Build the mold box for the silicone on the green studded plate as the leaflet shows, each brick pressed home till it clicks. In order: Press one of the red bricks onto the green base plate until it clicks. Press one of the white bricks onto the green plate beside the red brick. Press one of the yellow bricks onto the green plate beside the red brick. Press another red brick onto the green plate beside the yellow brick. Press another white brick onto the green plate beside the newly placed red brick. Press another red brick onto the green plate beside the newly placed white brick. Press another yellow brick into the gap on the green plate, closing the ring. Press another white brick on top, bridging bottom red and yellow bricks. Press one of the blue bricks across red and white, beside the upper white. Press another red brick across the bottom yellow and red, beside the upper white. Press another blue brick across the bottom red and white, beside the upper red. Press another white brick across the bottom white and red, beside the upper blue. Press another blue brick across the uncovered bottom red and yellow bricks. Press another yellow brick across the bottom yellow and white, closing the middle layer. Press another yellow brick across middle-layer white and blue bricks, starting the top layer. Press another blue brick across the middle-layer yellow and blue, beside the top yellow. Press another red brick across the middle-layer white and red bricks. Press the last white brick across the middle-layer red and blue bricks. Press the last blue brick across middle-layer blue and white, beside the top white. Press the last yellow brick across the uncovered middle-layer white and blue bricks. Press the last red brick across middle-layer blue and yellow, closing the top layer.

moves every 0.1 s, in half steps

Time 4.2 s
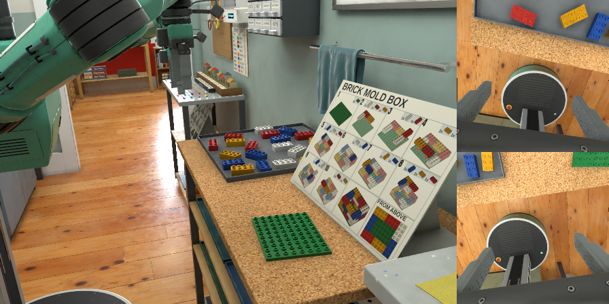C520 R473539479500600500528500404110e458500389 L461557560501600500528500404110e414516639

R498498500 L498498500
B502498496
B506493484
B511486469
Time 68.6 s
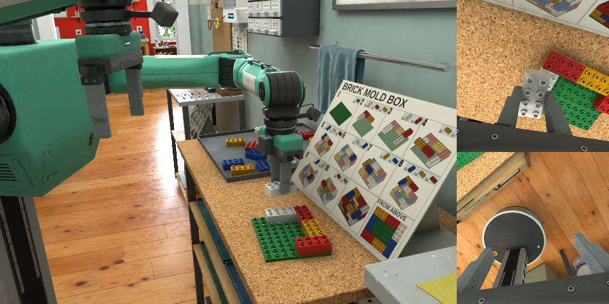C520 R459539396500600500481500402110e411503319 L526594450500600500534501406031e504542544

L488498392500516498500
L485500393498514500500
L485500403498514500500
L486500416498514500500e491500413
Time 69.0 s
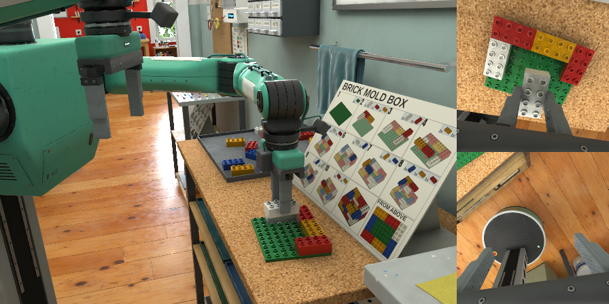C520 R459539396500600500481500402110e411502319 L523594429499600501524501403031e504542522

L486502431498514500500e489498427
L487506443498514500500e489498444
L489510460499514498500
L493508471499510498500
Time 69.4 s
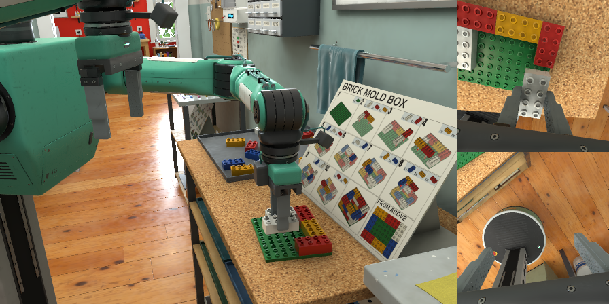C520 R459539396500600500481500402110e411502319 L521596417500600500514500401031e502542509

L496508484500506500500
L496512493500504500500
L499510498
L498510501
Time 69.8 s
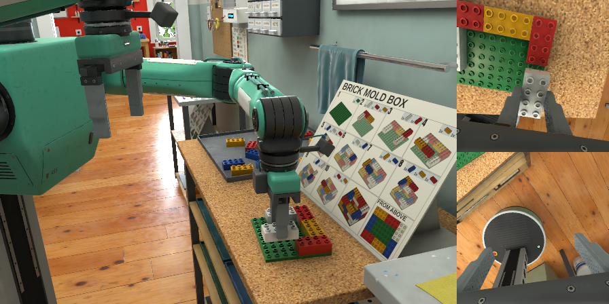C520 R459539396500600500481500402110e411502319 L520598415500600500512500401031e502543506

L500508502
L500508502
L498504501
L497502503
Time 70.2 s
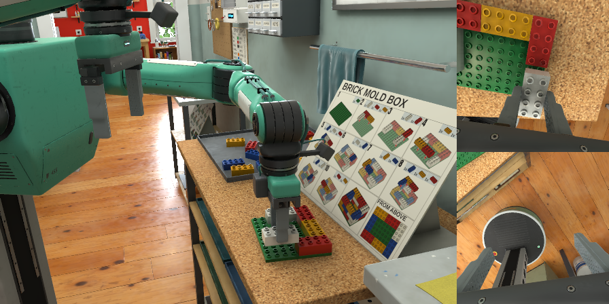C520 R459539396500600500481500402110e411502319 L520600415500600500512500401031e502544506

hold
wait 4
L499498504500502500500
hold
L499498504
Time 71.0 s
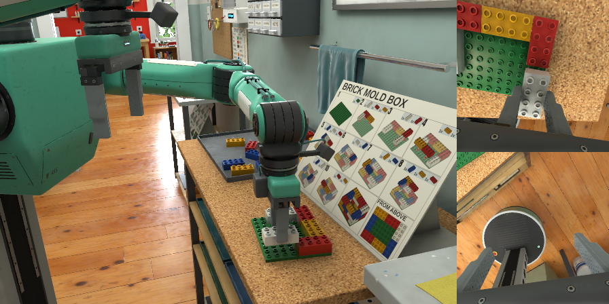C520 R459539396500600500481500402110e411502319 L521600416500600500511500401031e502544507

hold
hold
L498508501498498501500
L496518501
L497522503
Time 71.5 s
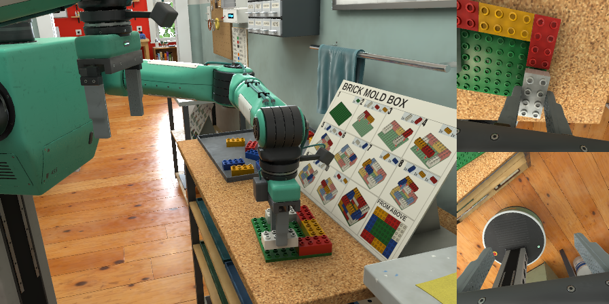C520 R459539396500600500481500402110e411502319 L520603415499600499512500401031e502546507

L501520502
L501516502
L500516502
L498518501
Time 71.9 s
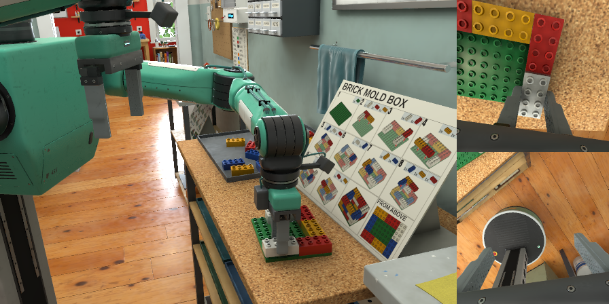C520 R459539396500600500481500402110e411502319 L521607416500600499512500401031e501548507

L498522501
L498528501500500502500
L497538503
L497534503
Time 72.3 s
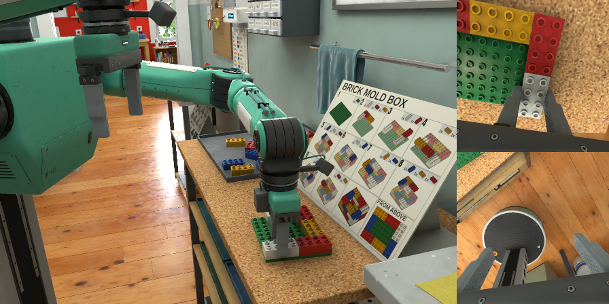C520 R459539396500600500481500402110e411502319 L521608416500600499512499401031e501549507

L497532503
L497520503
L497506503
L497504503e500496498
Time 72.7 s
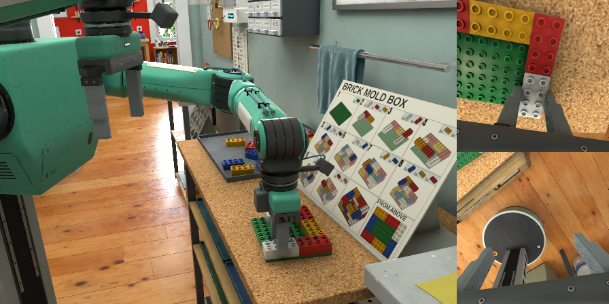C520 R459539396500600500481500402110e411502319 L521608415500600499512499401031e501549507

hold
L497502503
hold
L500498502500500500500
hold
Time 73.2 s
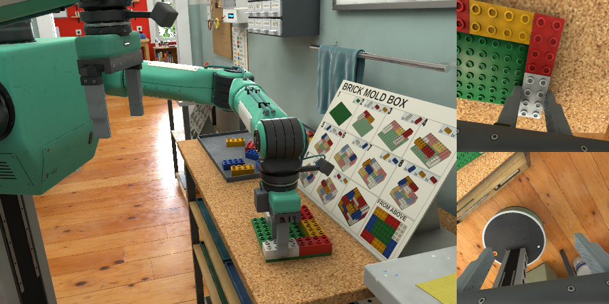C520 R459539396500600500481500402110e411502319 L521608415500600499512499401031e501548507

hold
hold
L497498503500500500514
hold
hold
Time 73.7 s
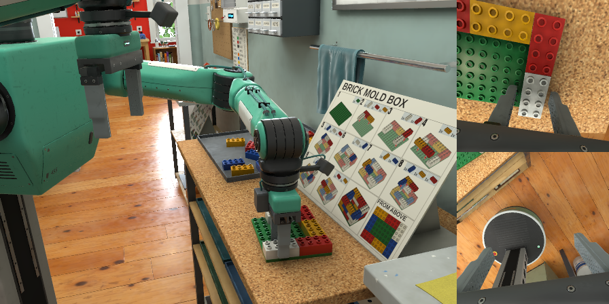C520 R459539396500600500481500402110e411502319 L521608416500600499512499401045e501548507

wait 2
L498486501
L497470503500500502500
L498456508
L500450516
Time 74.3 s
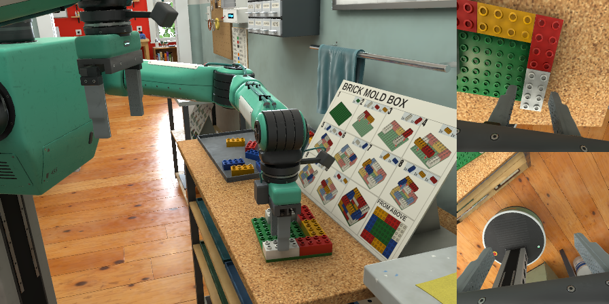C520 R459539396500600500481500402110e411502319 L521603416499600499512499401045e502546508

L502454533
L503466552
L504478575e513490565
L506484592502500500500e511492581
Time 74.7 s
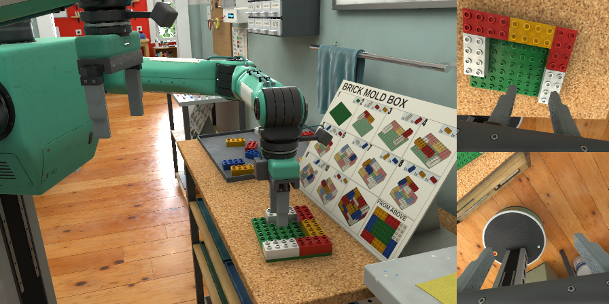C520 R459539396500600500481500402110e411502319 L521596424499600499512499401045e504543518

L507492605e507496597
L507496611e502500601
L506498615e496502608
L506498615e490500607
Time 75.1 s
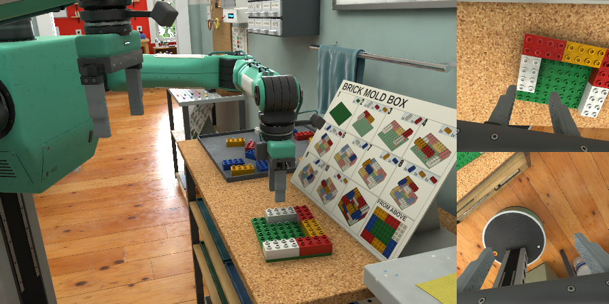C520 R459539396500600500481500402110e411502319 L523594449499600499512499401045e504542540

L508500615e484500605
L509496614
L508500615
L508500615500498500500
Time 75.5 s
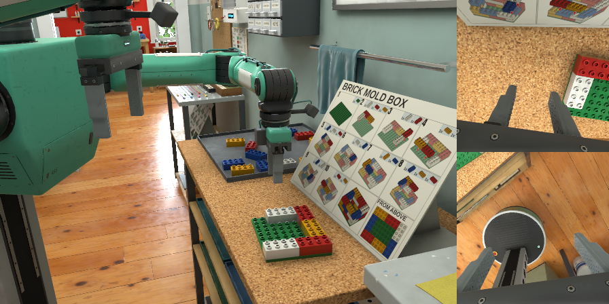C520 R459539396500600500481500402110e411502319 L525594469499600499512499401045e500542562

L508500615
L507498613e460494587
L507498613e453492587
L507498613e451494582
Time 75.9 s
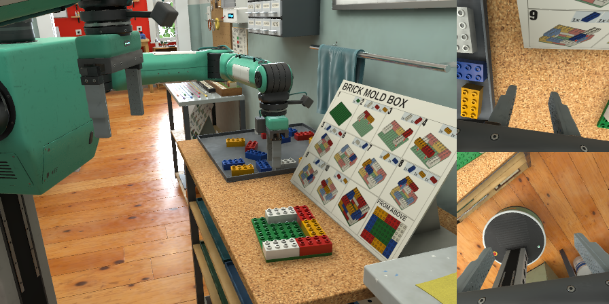C520 R459539396500600500481500402110e411502319 L527594496500600499513499401045e491541583

L508500615
L509500614
L509496614
L507498613
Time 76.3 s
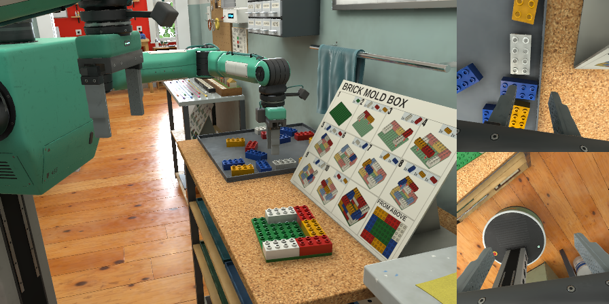C520 R459539396500600500481500402110e411502319 L529595521500600499513499401045e478541599

L507498613e442490558
L507500611
L507498611
L509498614
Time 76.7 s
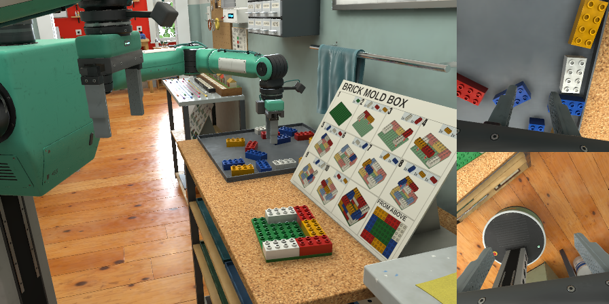C520 R459539396500600500481500402110e411503319 L531595541500600499513499401045e465540611

L509500614
L507502611502498500500
L507504611e456494526
L507506611e457494524
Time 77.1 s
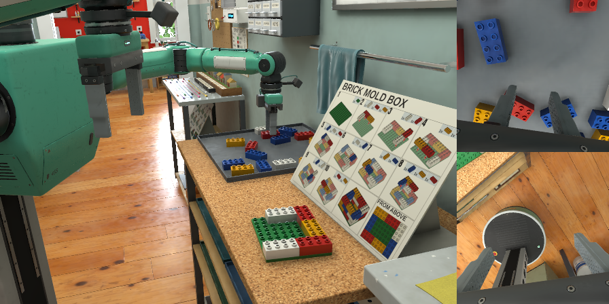C520 R459539396500600500481500402110e411502319 L533595568499600500513500401045e454539618

L508508607500500498500e464494520
L506510598
L505508586
L504510573
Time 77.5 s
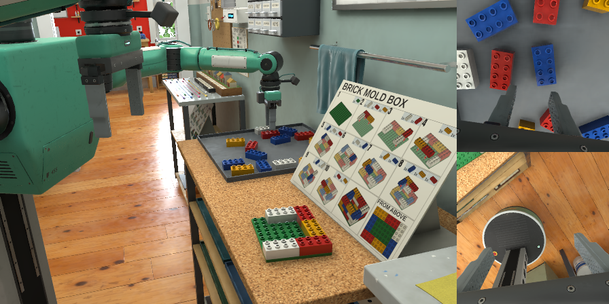C520 R459539396500600500481500402110e411502319 L534598589500600500513500401045e447539622

L502510558
L501508546
L501504529
L500502516
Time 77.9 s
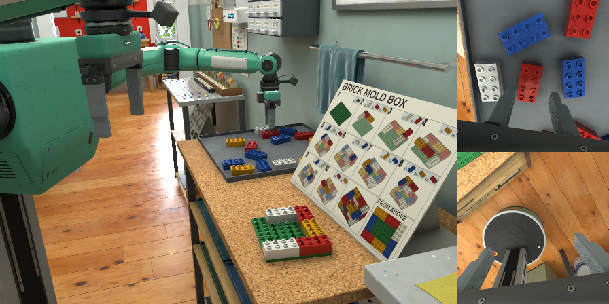C520 R459539396500600500481500402110e411502319 L535600600500600500513500401045e445539623

L500500508
hold
hold
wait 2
L497496497
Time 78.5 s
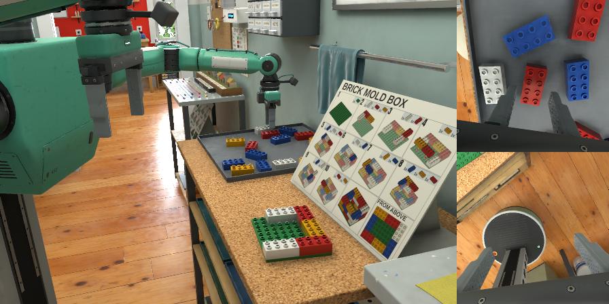C520 R459539396500600500481500402110e411502319 L535600601500600500513500401045e445539623

L497496495
L497496495
hold
L499498498
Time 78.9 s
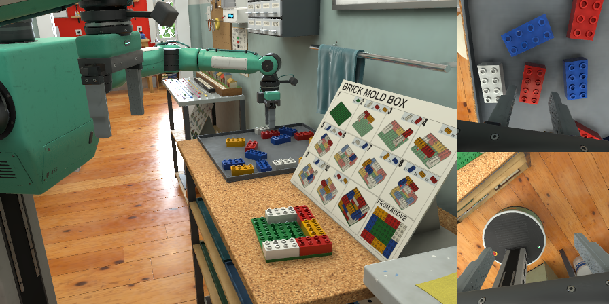C520 R459539396500600500481500402110e411502319 L535600600500600500513500401045e445539623

hold
hold
L498506500
L498518501
L497526503
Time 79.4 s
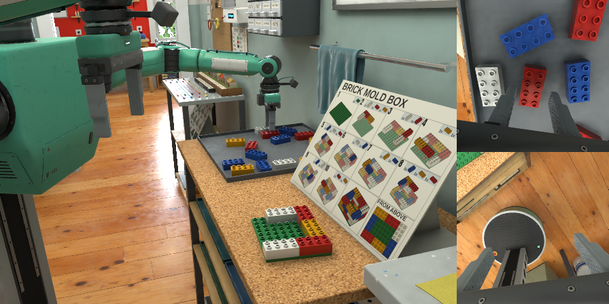C520 R459539396500600500481500402110e411502319 L535603601500600500513500401045e445539623

L498528501
L498524500
L496518499
L498510500
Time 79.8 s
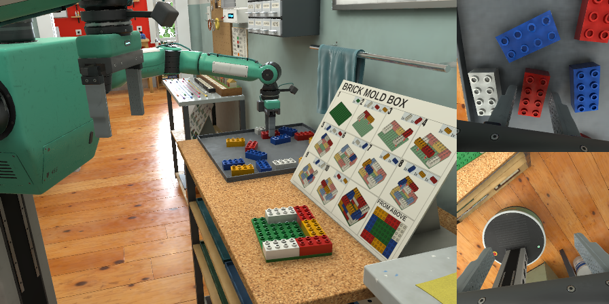C520 R459539396500600500481500402110e411502319 L535608601500600500513500401045e445540623

hold
hold
hold
L497496497500500500460
L497496497500500500460
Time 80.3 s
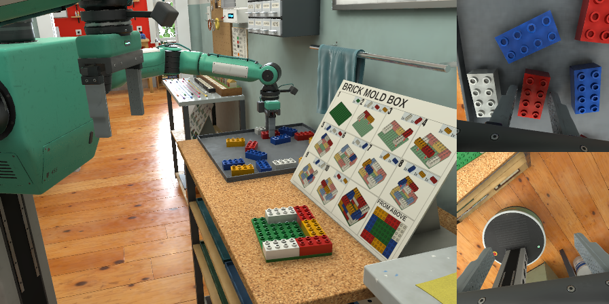C520 R459539396500600500481500402110e411502319 L535608601500600500513500401032e446541623

L498498500500500500468
hold
L498492500
L499474498
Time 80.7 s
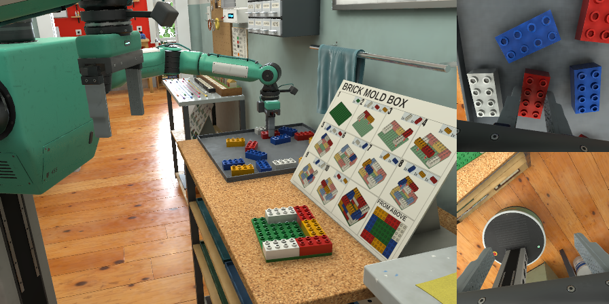C520 R459539396500600500481500402110e411502319 L535608601500600500513500401031e446541623

L499456496
L498446491500502500500
L495448480500504500500
L492458459500510500500
